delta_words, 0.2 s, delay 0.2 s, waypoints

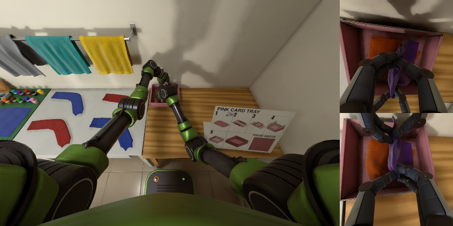R -36 681 587, 17 79 59, 98 -21 0, 0, tips 0 -6 141, 12 7 145, -12 6 144. L -38 676 679, 9 98 16, 100 -10 2, 0, tips 0 6 141, 12 -7 144, -12 -7 144. Base. Head 0 57. Camera 766, 0 84 54, 100 0 0

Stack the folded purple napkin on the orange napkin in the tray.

R left 20 down 15 tipnear 1 open 1t500511494i500489495m500490496 L left 20 down 15 tipaway 0t500489494i500509496m500510496 B499500500 E503500
